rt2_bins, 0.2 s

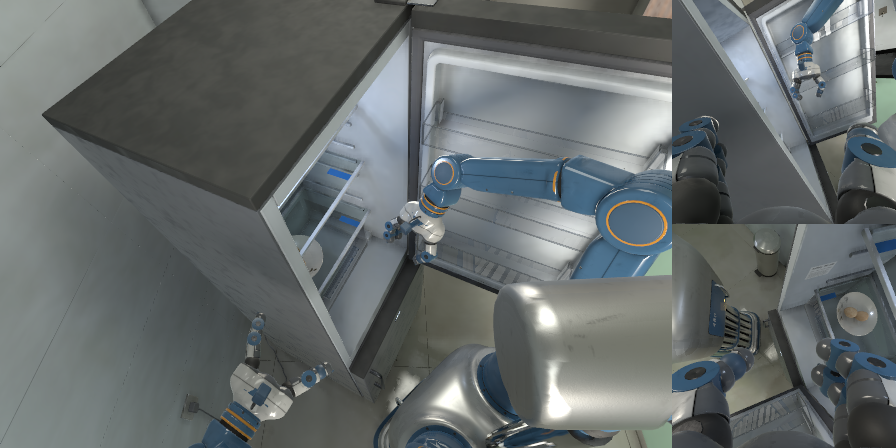R 377 -149 405, 12 50 -86, 99 -4 11, 56, tips 0 -40 116, 15 39 117, -15 39 117. L 327 202 533, 32 -94 -12, -89 -26 -36, 115, tips 0 72 116, 15 -71 117, -15 -71 117. Camera 71 181 1168, 51 -27 -82, -64 -75 -15

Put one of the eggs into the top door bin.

0 142 144 98 138 122 106 130 128 128 128 128 128 128 128 128 128 128 128 128 128 128 128 0 128 128 128 128 128 128 128 128 128
